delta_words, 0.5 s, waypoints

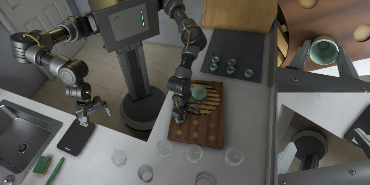R -314 713 435, 0 100 0, -94 0 -35, 110. L 94 943 528, 0 100 0, -70 0 -71, 47. Base. Camera 1010, -12 78 61, 99 16 0

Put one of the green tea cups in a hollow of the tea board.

R right 0 L down 1 away 1 open 11 B500500500
